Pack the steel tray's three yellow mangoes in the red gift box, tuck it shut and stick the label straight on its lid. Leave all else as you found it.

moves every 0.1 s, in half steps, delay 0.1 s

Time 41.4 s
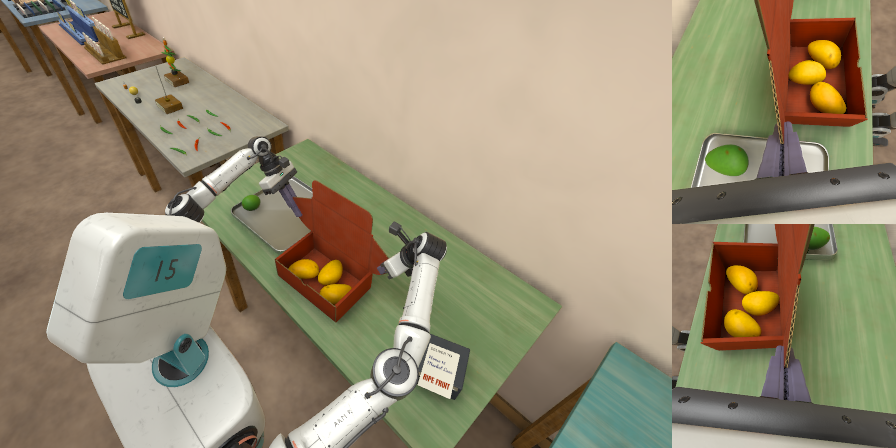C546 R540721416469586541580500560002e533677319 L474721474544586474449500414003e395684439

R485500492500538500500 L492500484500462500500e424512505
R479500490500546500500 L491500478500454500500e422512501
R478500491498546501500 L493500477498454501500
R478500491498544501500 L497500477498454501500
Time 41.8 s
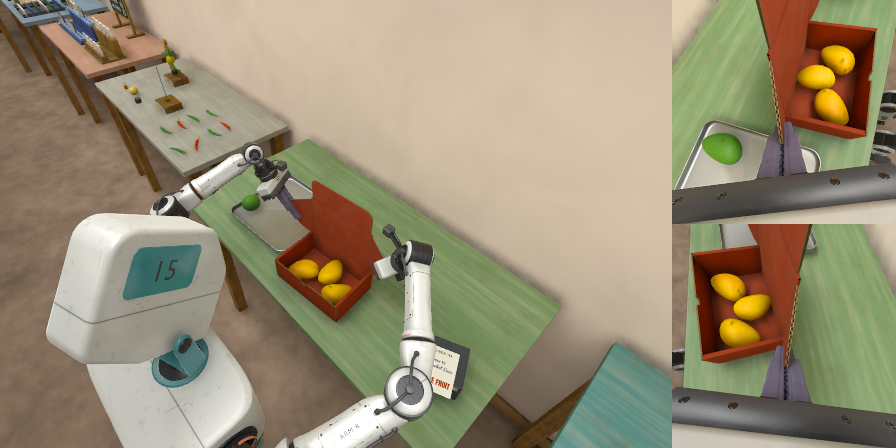C546 R537721414481586547592499539002e539676309 L473721471549586486471501404003e381686439

R477500494498546501500 L499500476498454501500
R476500497498546501500e495462491 L499500476498454501500
R477500498498544501500e489462505 L502500477498456501500
R477500503498544501500 L504500478498456501500
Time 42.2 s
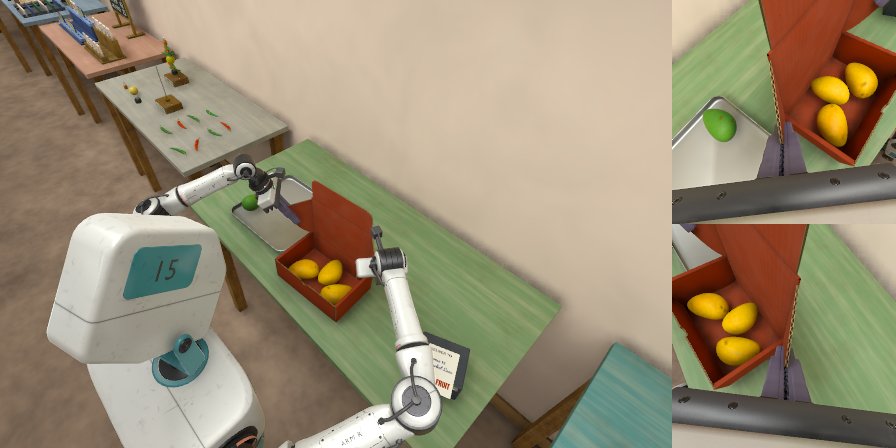C546 R532722413498586552600500504002e540670304 L472721466552586504507501400003e371687438

R477500503498546501500 L506500477498454501500
R476500506498546501500 L507500478498456501500
R477500507498546501500 L510500479496456502500
R478500509498544501500 L512500480496456502500
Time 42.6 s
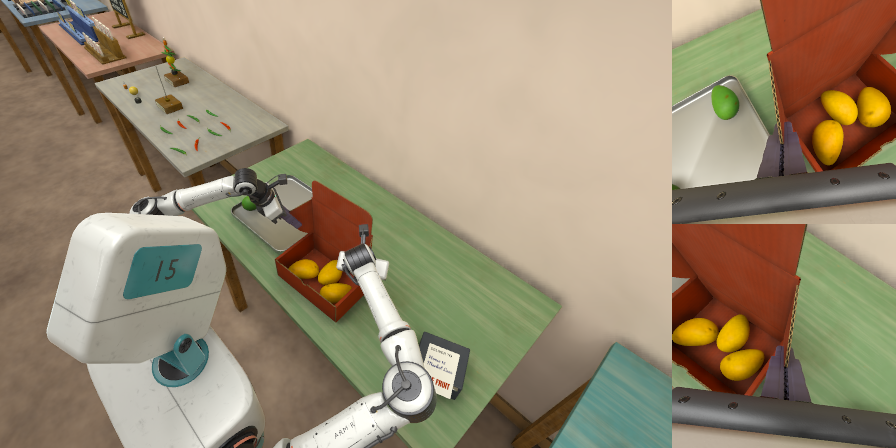C546 R527722413516586549595500469002e536664308 L474721462547585522541501409003e370685438

R479500511498544501500 L512500480498456501500
R479502511504544498500 L512502480501456497500
R479506506508540494500 L510506479507460492500
R480514501518528486500 L502514481516472483500
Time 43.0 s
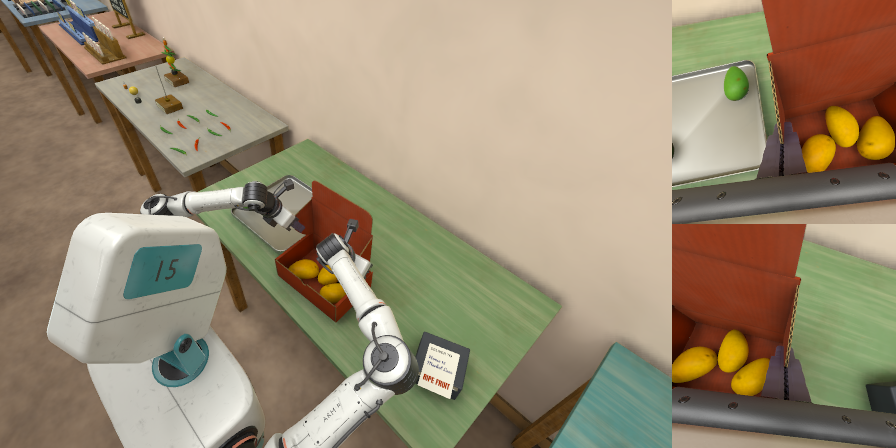C546 R523722416533585541578500438002e528659318 L476722458537585537571500429003e379684439

R483520493525516478500 L496522484524486477500
R485526488529506474500 L490526485529496474500
R487528488530500471500 L489530488531500473500
R489530488530498471500e487510522 L488532490531502473500e458530492
